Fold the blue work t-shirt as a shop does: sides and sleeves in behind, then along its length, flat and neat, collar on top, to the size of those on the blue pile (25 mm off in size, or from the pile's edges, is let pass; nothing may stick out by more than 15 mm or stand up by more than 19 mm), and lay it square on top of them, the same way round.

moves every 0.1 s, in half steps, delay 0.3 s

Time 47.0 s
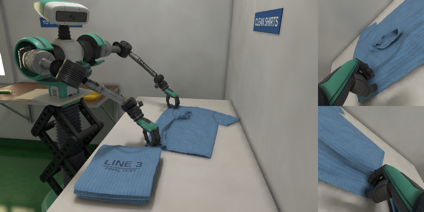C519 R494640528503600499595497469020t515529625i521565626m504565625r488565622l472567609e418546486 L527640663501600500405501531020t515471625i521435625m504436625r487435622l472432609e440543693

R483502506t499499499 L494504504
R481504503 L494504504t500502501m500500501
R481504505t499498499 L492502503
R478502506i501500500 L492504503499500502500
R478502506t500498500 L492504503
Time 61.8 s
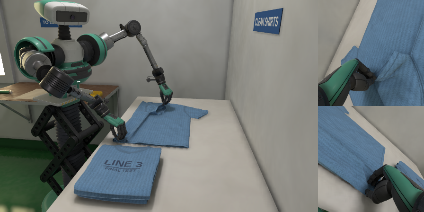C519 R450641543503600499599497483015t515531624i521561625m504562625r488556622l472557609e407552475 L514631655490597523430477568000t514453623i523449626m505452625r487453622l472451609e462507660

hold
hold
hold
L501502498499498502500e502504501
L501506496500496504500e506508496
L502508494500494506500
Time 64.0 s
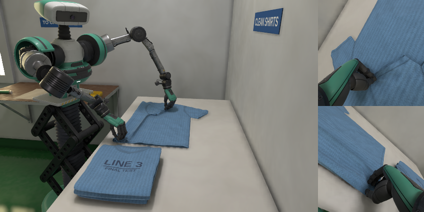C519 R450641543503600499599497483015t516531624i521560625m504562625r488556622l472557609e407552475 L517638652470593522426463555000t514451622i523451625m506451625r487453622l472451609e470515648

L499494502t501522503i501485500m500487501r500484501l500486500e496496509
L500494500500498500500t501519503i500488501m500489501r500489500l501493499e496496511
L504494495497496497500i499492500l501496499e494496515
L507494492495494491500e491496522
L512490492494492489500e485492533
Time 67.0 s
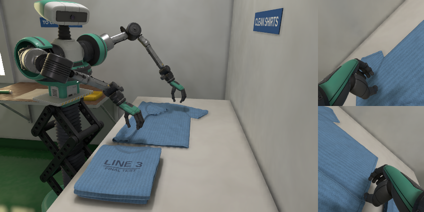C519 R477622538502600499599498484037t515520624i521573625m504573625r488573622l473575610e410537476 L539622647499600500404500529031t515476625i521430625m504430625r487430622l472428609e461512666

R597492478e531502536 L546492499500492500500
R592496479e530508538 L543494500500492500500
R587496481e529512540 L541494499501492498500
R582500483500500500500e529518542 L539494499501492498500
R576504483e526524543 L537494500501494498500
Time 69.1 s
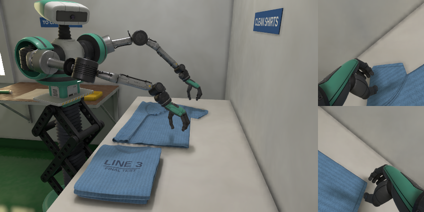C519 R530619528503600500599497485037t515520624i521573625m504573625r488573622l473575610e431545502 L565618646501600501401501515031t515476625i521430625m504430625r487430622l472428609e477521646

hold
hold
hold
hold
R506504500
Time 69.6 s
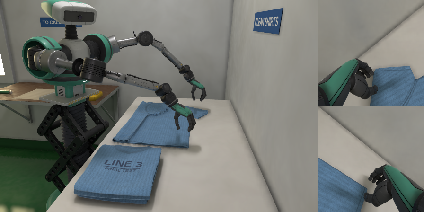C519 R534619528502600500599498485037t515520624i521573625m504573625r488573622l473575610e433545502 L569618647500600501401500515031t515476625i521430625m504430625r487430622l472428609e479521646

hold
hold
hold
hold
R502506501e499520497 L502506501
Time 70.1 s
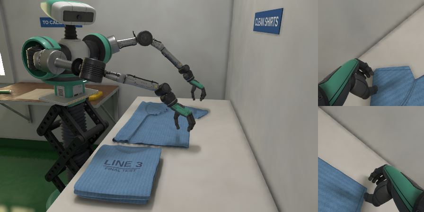C519 R534620529502600500599498485037t515520624i521573625m504573625r488573622l473575610e434545502 L570619647500600500401500515031t515476625i521430625m504430625r487430622l472428609e479521646

R499522502e490566487 L500520500e502516501
R498540499e484606485 L500538500e506530500
R499550497e486622492 L498548499e507540499
R501550496500500500500e487618499 L500548500e508540497
R501542498e488612504 L500540500e507532499
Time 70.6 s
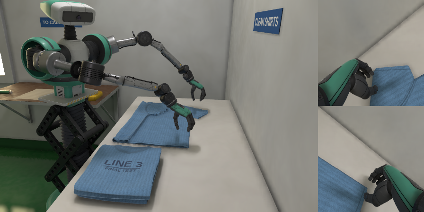C519 R534623529502600500599498486037t515520624i521573625m504573625r488573622l473575610e432557500 L570622647500600501401500515031t515476625i521430625m504430625r487430622l472428609e480525646

R500524500e490600504 L500522500e504520500
R498504499e491568512 L500502500
R498494499e494530510
hold
hold
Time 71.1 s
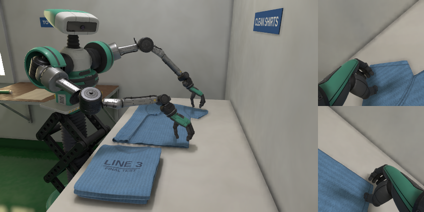C519 R534633529502600500599498486037t515520624i521573625m504573625r488573622l473575610e429584501 L570632647500600501401500515031t515476625i521430625m504430625r487430622l472428609e481531646

hold
L496492500
L488478502e490476515
L482462501e484462519
L480454503e480456513
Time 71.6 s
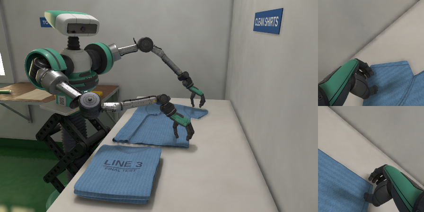C519 R534632528502600500599498486037t515520624i521573625m504573625r488573622l473575610e428584502 L570631647500600501401500515031t515476625i521430625m504430625r487430622l472428609e481530646

L480452503
L480456503
L485458500
L487470501
L490484503
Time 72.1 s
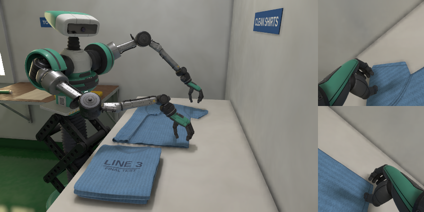C519 R534632529502600500599498486037t515520624i521573625m504573625r488573622l473575610e428585502 L565621647501600501401500515031t515476625i521430625m504430625r487430622l472428609e476519649

hold
L500500500
hold
hold
hold
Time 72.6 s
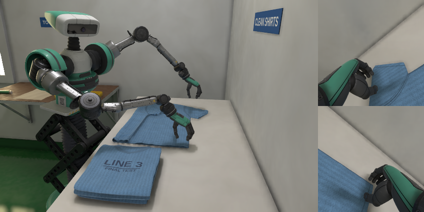C519 R534632529502600500599498486037t515520624i521573625m504573625r488573622l473575610e428585502 L563615648500600501401500515031t515476625i521430625m504430625r487430622l472428609e474515649

L499498502
L500496506
L501488518500500496500
L505480530499498493500
L506472543499498491500
L506468556499496487500
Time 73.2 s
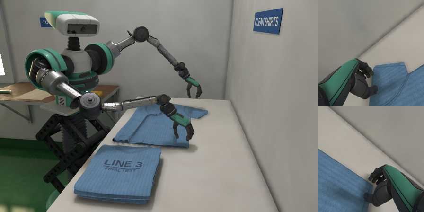C519 R534632528502600500599498486037t515520624i521573625m504573625r488573622l473575610e428585502 L563615649500600501401500515031t515476625i521430625m504430625r487430622l472428609e473515650

L502466565500496485500
L499466573500496485500
L496468580498496484500e463502565
L491476582498494484500e460508568
L485486580499494482500e454516572
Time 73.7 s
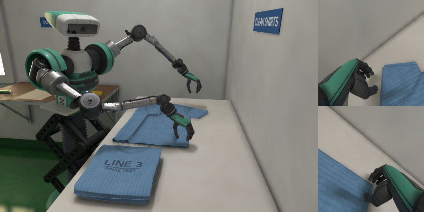C519 R534632528502600500599498486037t515520624i521573625m504573625r488573622l473575610e428585502 L564607662511599500401511512031t515476625i521430625m504430625r487430622l472428609e466514663

L481500574496494483500e451530575
L477514562495496485500e451542575
L478528545494498487500e452556571
L480540524494500487500e455566564
L485552505494500489500
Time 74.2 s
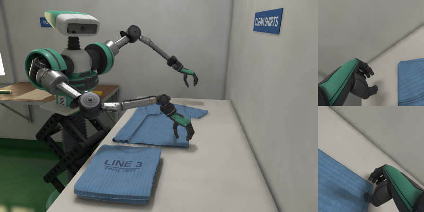C519 R534632529502600500599498486037t515520624i521573625m504573625r488573622l473575610e428584502 L561603683526597499404526506031t515476625i521430625m504430625r487430622l472428609e454520682

L493554491493498491500
L500556483493494495500
L510552485491488501500e494582515
Re500498500 L516548498491480507500e502576505
L517546511490472513500
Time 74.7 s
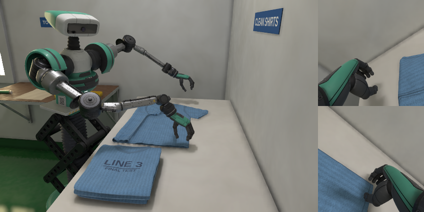C519 R534632529502600500599498486037t515520624i521573625m504573625r488573622l473575610e428584502 L558616686535594493406535503031t515476625i521430625m504430625r487430622l472428609e445540695

L516544524491466518500
L513538533489462522500e520544487
L509534527488460525500e525534482
L509526516487460527500e533528477
L509520499487466527500e535524473
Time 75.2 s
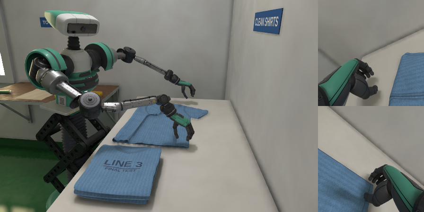C519 R534632528502600500599498486037t515520624i521573625m504573625r488573622l473575610e428584502 L561629688526596491405524478031t515476625i521430625m504430625r487430622l472428609e448556694

L509514484490478526500e538518470
L513510462490490524500e539516466
L519502441494504521500e543510461
L527498422498518516500e546506456
L537488407503532510500e548500450
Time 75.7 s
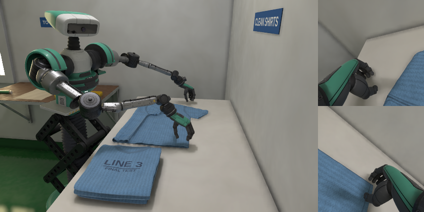C519 R534632528502600500599498486037t515520624i521573625m504573625r488573622l473575610e428584502 L562635688506599484412498452031t515476625i521430625m504430625r487430622l472428609e457562687

L543482399506542502500e544498449
L545474399509548495500e541494452
L541472409512546492500e535490456
L536470422513542490500e528488462
L532472435511536489500e524490467
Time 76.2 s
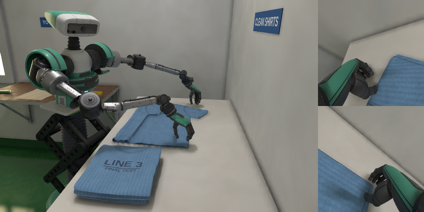C519 R534632528502600500599498486037t515520624i521573625m504573625r488573622l473575610e428584502 L570633666492599485404489474031t515476625i521430625m504430625r487430622l472428609e469563674

L527474448508530490500e520490471
L521478459507524492500e513492477
L514480469507518494500e509492484
L510486480504512495500e506494490
L506492491
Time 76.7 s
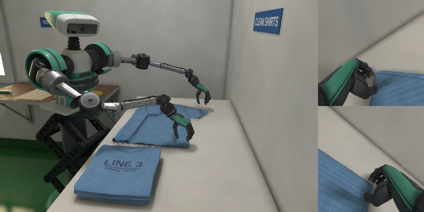C519 R534632529502600500599498486037t515520624i521573625m504573625r488573622l473575610e428584502 L580626649497600497400497507031t515476625i521430625m504430625r487430622l472428609e475560666

hold
hold
hold
R499504497 L498508499
R499508497 L500518500501500498500
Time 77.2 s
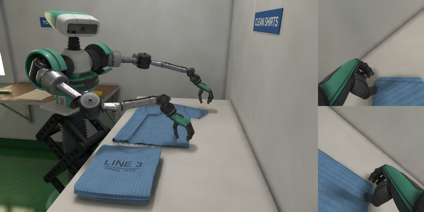C519 R534632529502600500599498486037t515520624i521573625m504573625r488573622l473575610e428584502 L582624645500600500401500514031t515476625i521430625m504430625r487430622l472428609e476559664

R499512497 L500528500
R499516497 L500534500
R499518497 L500538500
R500520496 L499540502499500497500
R498518495 L500538500
R497516497 L500536500
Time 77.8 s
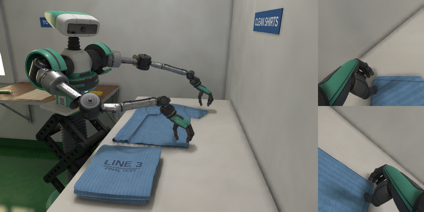C519 R534635528502600500599498486037t515520624i521573625m504573625r488573622l473575610e428585502 L582630645500600500401500515031t515476625i521430625m504430625r487430622l472428609e477563662

R499512497498502499500 L500530500
R501510498 L500522500501500498500
R500506500500500500500 L500512500
hold
hold
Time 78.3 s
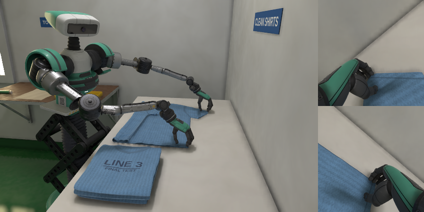C519 R534639527502600499599497485037t515520624i521573625m504573625r488573622l473575610e428587503 L582639645502600500401502515031t515476625i521430625m504430625r487430622l472428609e477567659

hold
L499502502
R500502500 L499504502
R500504500 L500506500
hold
R500506500 L500506500m499500501
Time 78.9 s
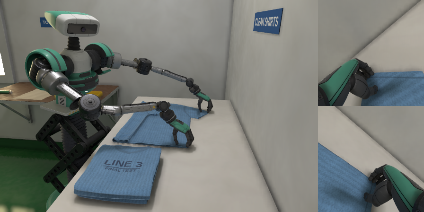C519 R534640527502600500599498485037t515521624i521573625m504573625r488573622l473575610e428587503 L582641645502600500401502515031t515476625i521430625m504430625r487430622l472428609e477568659

hold
R500506500 L500508500
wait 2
Lm500499500
R500508500
Li500499500
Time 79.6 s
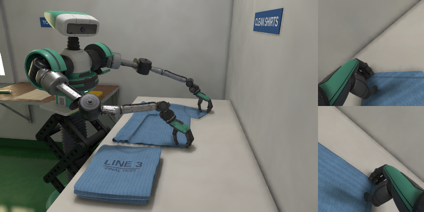C519 R534640527502600500599498485037t515521625i521573625m504573625r488573622l473575610e428587503 L582641645503600500401503514031t515476624i521430626m504430625r487430622l472428609e477568658

Lt501501500
Rt501499501 Li501499501
hold
Lm501499501
Li500499500
Rt501498500
R500508500t500505500i500495500m500495500r500494500l500497500 L498508499t500495500i500506500m500505500r500505500l500505500
R497508501 L496508500
R496508500i500495500m500495500r500494500l500497500 L494508500i500507500m499505500r500506500l500505500
R494508500t501506500i500495500m500495500r500494500l500496500 L494508500t500495500i499507499m499505500r500506500l500505500
R494508500t501506500i500495500m500495500r500494500 L494508500i499507500m500505500r500506500l500505500
R494508500t501506500i500495500m500495500r500494500l500495500 L493508501t500496500i500506500m500505500r500506500l500505500
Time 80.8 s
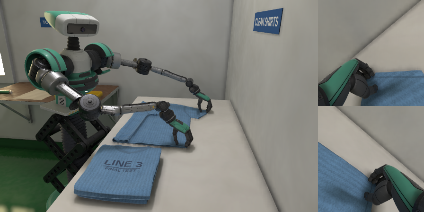C519 R533640527502600500599498485029t514524625i521568625m504568625r488568622l473572610e427587503 L581641645503600500401503514022t515473624i522436626m504435625r487435622l472432609e477568660

R494508500t501506500i500495500m500495500r500494500l500495500 L493510501t500495500i500506500m500505500r500506500l500505500
Rt500506500i500495500m500495500r500494500l500494500 L493510501t500495500i500507499m500505500r500506500l500505500
R496508500t500506500i500495500m500495500r500494500l500494500 L493510501t500495500i500507499m500505500r500506500l500505500
R496508500t500507499i500495500m500495500r500494499l500494500 L493508501t500494500i500506499m500505500r500506500l501505500
R494508500t501507499i500495500m500495500r500494499l500494500 L493508501t500495500i500505499m500505500r500506500l501505500
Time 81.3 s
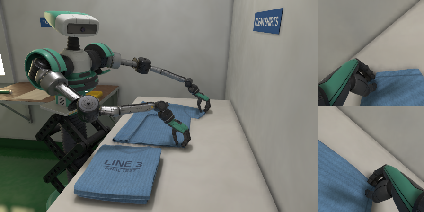C519 R531640527502600500599498485015t515531625i521561625m504561625r487558622l472565610e426588501 L580641645503600500401503514008t515467625i521445626m504443625r487444622l472440609e476567662

R494508498t501507500i500494500m500494500r500494500l500494499 L493510501t500494500i500505499m500505500r500505499l500505500
R494508498i500494500m500494500r500495500l500494499 L493510501t500493500m500505500l500505500
R494508500t500506499i500493499m500494499r500496500l500494500 Lt500492499i500501499m500505500l500505500
Rt500509499i500492498m500493499 L497510501t501489497i499506498m500502499
Rt500507499i500495499m500498499l500495500 Lt503476490i498514494m501506496
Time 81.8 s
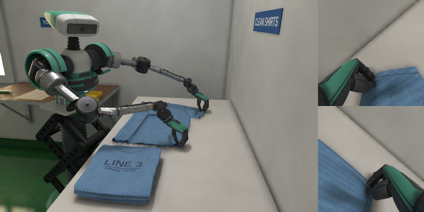C519 R530640528503600500599497485001t515537625i521555626m504553626r487549622l472555609e425589500 L578641646503600500401503514000t515462626i522448626m504449626r487452621l472448609e475566664

Rt501518494i499489496m500495497 Lt505465482i497521491m501509495
Rt503531486i498481492m501490495 L499508502t505462480i497523490m501510495
Rt505540479i497476489m501487494
hold
Lm502510495
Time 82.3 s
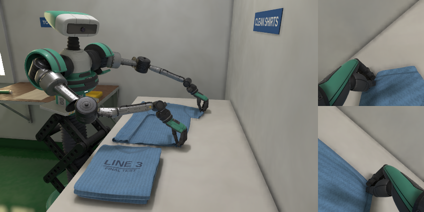C519 R530640528503600500599497485000t515538626i521552626m503551626r487547622l472549609e425589500 L578641646503600500401503514000t514459625i522448626m503450625r487453621l472451609e475566665

hold
Lt505463480
Rt506540480
L499508497
hold
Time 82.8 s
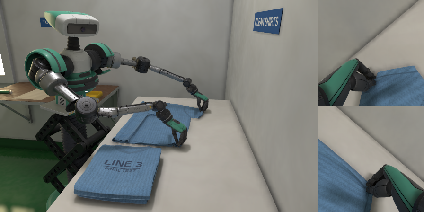C519 R530640528503600500599497485000t514540625i522551626m502549626r487547622l472549609e424589500 L578641646503600500401503514000t515459625i523449626m507450626r487453621l472451609e475566665

hold
R499506497498500499500 L499496497
R497502497499500497500 L499482497
R496498499500500496500 L498470499
R496494499500500496500 L496462500
R494490498500500496500 L491460501499500497500
R494488498500502496500 L491458501
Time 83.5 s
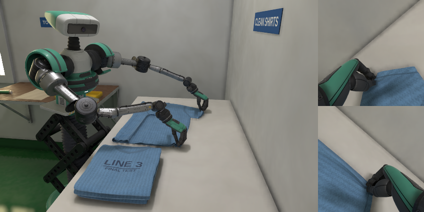C519 R529640528505600499599495486000t513540625i522551626m501550626r487547622l472549609e423590499 L578638646502600500401502515000t515459625i523449626m507450626r487453621l472451609e474564667

R496488500499502493500 L487456501499500497500
R495486502499500493500 L485454500499500497500
R491486501499500493500 L481454505499500497500
R489484500499500493500 L477452504499500497500
R487486501499500493500 L471452503500500496500
